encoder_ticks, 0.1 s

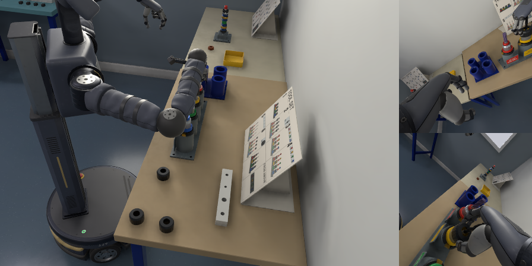R joints 87 47 -73 107 96 -69 -7, 503 -100 179, 0 -1 -100, 39 92 -1, 42, tips 15 18 124, 24 75 126, 6 76 125, -10 43 56, -22 42 51. L joints -31 102 67 123 100 -81 31, 419 300 302, 0 0 -100, -96 26 0, 46, tips 15 -16 124, 24 -77 125, 6 -78 125, -10 -40 66, -21 -39 59. Torso joints 600. Base. Camera 107 -1230 937, 28 71 -65, 95 -31 6
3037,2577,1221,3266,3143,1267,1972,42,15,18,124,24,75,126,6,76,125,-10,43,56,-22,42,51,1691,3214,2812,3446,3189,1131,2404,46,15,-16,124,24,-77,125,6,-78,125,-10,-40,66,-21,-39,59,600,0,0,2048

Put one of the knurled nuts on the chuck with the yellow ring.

3068,2589,1182,3362,2949,1258,2363,27,18,42,119,23,63,123,6,64,122,-11,42,56,-22,42,51,1691,3215,2812,3446,3188,1132,2404,47,15,-16,124,24,-77,125,6,-78,125,-10,-40,66,-21,-39,59,600,0,0,2048
